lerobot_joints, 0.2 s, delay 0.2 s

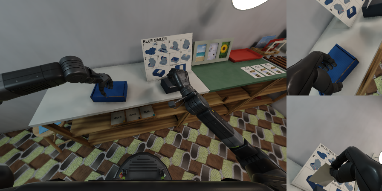R joints 21 41 -31 125 -18 -34 59, 529 -151 999, 81 25 -53, 50 16 85, 0, tips 15 42 123, 20 51 126, 4 54 125, -12 47 120, -28 49 109. L joints 97 59 -94 120 66 -66 51, 461 200 953, -7 2 -100, -96 26 7, 46, tips 15 -16 124, 21 -78 125, 4 -77 126, -12 -78 122, -27 -80 109. Torso joints 274. Base. Head 0 48. Camera 98 -2 1358, 63 0 -78, 0 -100 0
{"right_j1.pos": 20.8, "right_j2.pos": 41.3, "right_j3.pos": -30.6, "right_j4.pos": 125.3, "right_j5.pos": -17.8, "right_j6.pos": -34.1, "right_j7.pos": 58.6, "right_grip.pos": 0, "right_thumb_x.pos": 14.6, "right_thumb_y.pos": 41.7, "right_thumb_z.pos": 123.4, "right_index_x.pos": 20.4, "right_index_y.pos": 51.0, "right_index_z.pos": 125.6, "right_middle_x.pos": 4.5, "right_middle_y.pos": 53.8, "right_middle_z.pos": 124.9, "right_ring_x.pos": -11.7, "right_ring_y.pos": 46.7, "right_ring_z.pos": 120.2, "right_little_x.pos": -27.5, "right_little_y.pos": 49.1, "right_little_z.pos": 109.1, "left_j1.pos": 96.7, "left_j2.pos": 59.2, "left_j3.pos": -93.7, "left_j4.pos": 120.0, "left_j5.pos": 66.0, "left_j6.pos": -66.1, "left_j7.pos": 51.3, "left_grip.pos": 48, "left_thumb_x.pos": 15.2, "left_thumb_y.pos": -16.4, "left_thumb_z.pos": 124.5, "left_index_x.pos": 21.1, "left_index_y.pos": -77.6, "left_index_z.pos": 125.5, "left_middle_x.pos": 4.0, "left_middle_y.pos": -77.1, "left_middle_z.pos": 125.8, "left_ring_x.pos": -12.4, "left_ring_y.pos": -78.1, "left_ring_z.pos": 122.0, "left_little_x.pos": -27.3, "left_little_y.pos": -80.0, "left_little_z.pos": 108.9, "t1.pos": 273.7, "forward.pos": 0.0, "left.pos": 0.0, "turn_left.pos": 0.0, "pan.pos": -0.1, "tilt.pos": 47.9}

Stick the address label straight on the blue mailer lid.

{"right_j1.pos": 20.3, "right_j2.pos": 41.8, "right_j3.pos": -29.9, "right_j4.pos": 124.9, "right_j5.pos": -17.7, "right_j6.pos": -33.3, "right_j7.pos": 59.1, "right_grip.pos": 0, "right_thumb_x.pos": 17.2, "right_thumb_y.pos": 57.4, "right_thumb_z.pos": 117.3, "right_index_x.pos": 19.9, "right_index_y.pos": 38.1, "right_index_z.pos": 120.0, "right_middle_x.pos": 4.7, "right_middle_y.pos": 48.8, "right_middle_z.pos": 122.8, "right_ring_x.pos": -12.1, "right_ring_y.pos": 46.3, "right_ring_z.pos": 120.0, "right_little_x.pos": -27.4, "right_little_y.pos": 49.0, "right_little_z.pos": 109.1, "left_j1.pos": 96.8, "left_j2.pos": 58.2, "left_j3.pos": -93.7, "left_j4.pos": 119.9, "left_j5.pos": 65.8, "left_j6.pos": -66.6, "left_j7.pos": 51.9, "left_grip.pos": 48, "left_thumb_x.pos": 15.2, "left_thumb_y.pos": -16.5, "left_thumb_z.pos": 124.6, "left_index_x.pos": 21.2, "left_index_y.pos": -77.7, "left_index_z.pos": 125.5, "left_middle_x.pos": 4.0, "left_middle_y.pos": -76.5, "left_middle_z.pos": 125.7, "left_ring_x.pos": -12.4, "left_ring_y.pos": -77.6, "left_ring_z.pos": 122.0, "left_little_x.pos": -27.3, "left_little_y.pos": -80.2, "left_little_z.pos": 108.9, "t1.pos": 273.6, "forward.pos": -20.9, "left.pos": 86.6, "turn_left.pos": 0.0, "pan.pos": 0.0, "tilt.pos": 47.9}
